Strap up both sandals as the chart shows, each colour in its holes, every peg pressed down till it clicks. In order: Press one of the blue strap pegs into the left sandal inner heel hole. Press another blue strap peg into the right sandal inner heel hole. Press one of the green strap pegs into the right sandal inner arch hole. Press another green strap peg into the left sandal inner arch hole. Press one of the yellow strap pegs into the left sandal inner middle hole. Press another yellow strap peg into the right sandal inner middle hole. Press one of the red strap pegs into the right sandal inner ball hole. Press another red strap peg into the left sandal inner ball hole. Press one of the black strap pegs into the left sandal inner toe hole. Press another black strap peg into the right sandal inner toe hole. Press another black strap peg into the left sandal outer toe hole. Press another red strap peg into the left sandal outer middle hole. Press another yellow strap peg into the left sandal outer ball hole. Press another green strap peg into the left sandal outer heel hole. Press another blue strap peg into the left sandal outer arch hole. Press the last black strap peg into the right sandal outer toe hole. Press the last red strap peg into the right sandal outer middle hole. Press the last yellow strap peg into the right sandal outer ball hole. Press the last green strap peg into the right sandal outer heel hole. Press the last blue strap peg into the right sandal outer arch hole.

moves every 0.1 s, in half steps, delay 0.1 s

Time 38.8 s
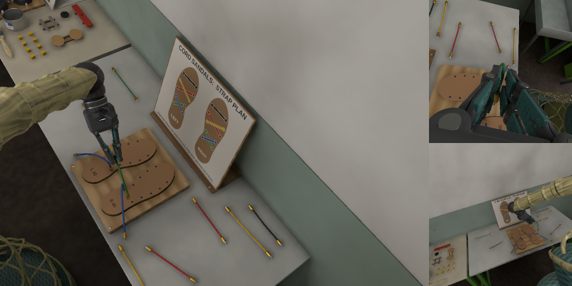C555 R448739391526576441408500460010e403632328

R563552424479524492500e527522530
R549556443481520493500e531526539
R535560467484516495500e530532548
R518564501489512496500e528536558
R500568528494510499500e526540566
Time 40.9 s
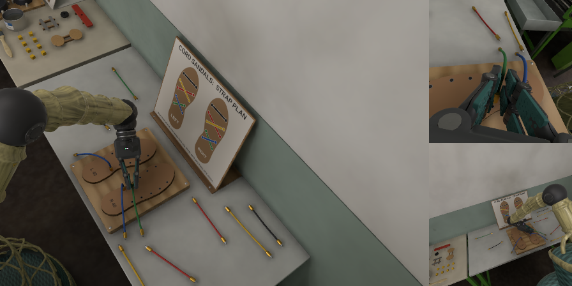C555 R453779397514564425402500481010e412655366

R497506505486500496500
R499510506488500497500
R499510502
R501508498
R500506500
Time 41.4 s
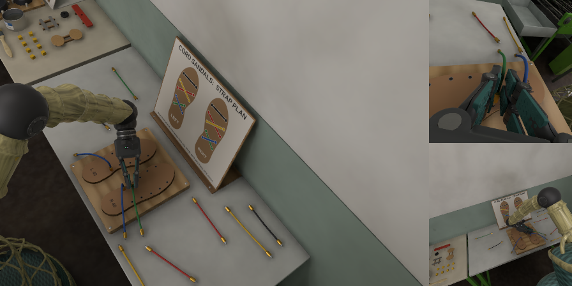C555 R453781398515558420402500482010e410658372

R498506503
R498504503
R498502508e505502499
R497502512
R495502516
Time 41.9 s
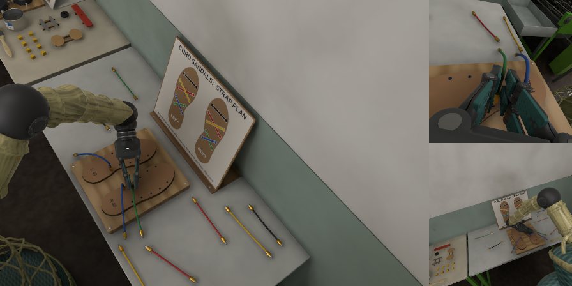C555 R453782398515557420402500482010e411659373

R494500518
R496502519
R495502516
R497504512
hold
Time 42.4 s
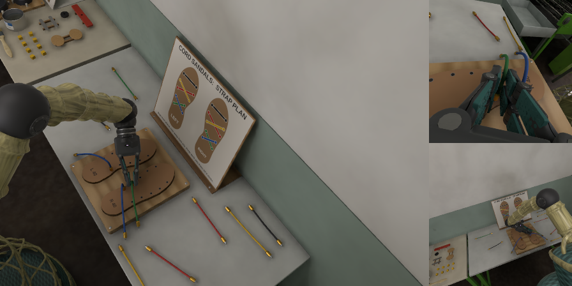C555 R452781401515557419402500482011e410660374

R499502506
hold
hold
R499506502
R499510497500500500500
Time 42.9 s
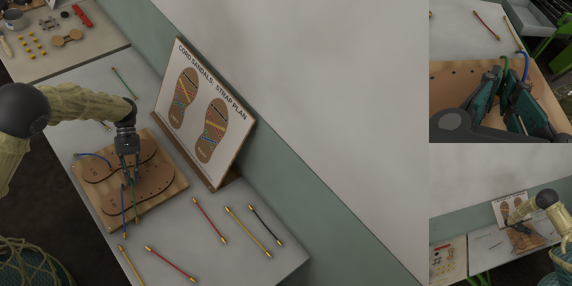C555 R452781401515557420402500481011e410660375

R499512497
R499514497
R501518498
R501522498e512512503
R499518497
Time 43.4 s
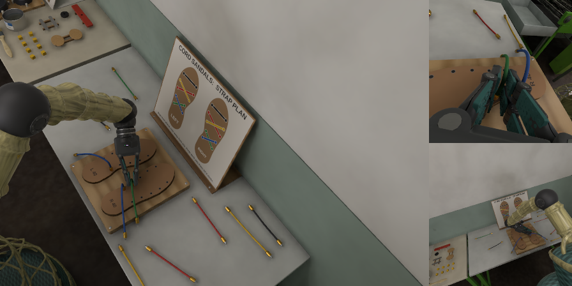C555 R452783401515557419402501482011e411661376

hold
R500512500
R500506500
hold
hold
R500500500500500500500
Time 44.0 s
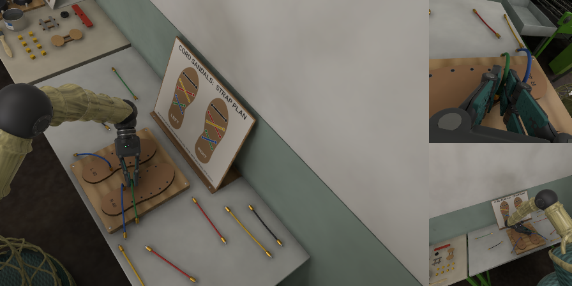C555 R452784401515557419402500482010e411661376

hold
hold
hold
R500500500500500500514
hold
hold
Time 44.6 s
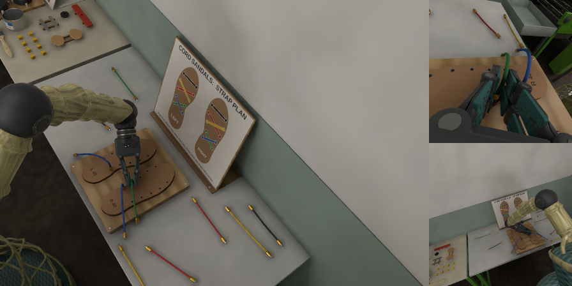C555 R452784401515557419402500482025e411661376

hold
R498498503
R496492511502500501500
R494480522
R492462537502498501500e487492502
